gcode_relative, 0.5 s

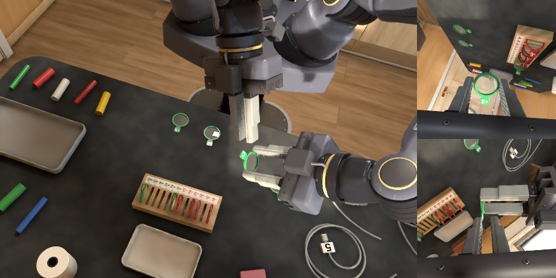R 497 75 198, 50 34 -80, 21 84 49, 12. L 515 106 148, -20 -79 -59, 97 -7 -23, 37. Camera 815 85 659, -52 -11 -84, -32 94 7

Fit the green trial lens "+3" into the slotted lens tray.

T1 G91 G1 X-0.2 Y5.9 Z-8.6 A0.1 B0.1 C-0.1 S11.9
T2 G91 G1 X2.8 Y2.6 Z4.5 A-5.7 B-5.3 C-3.7 S28.9
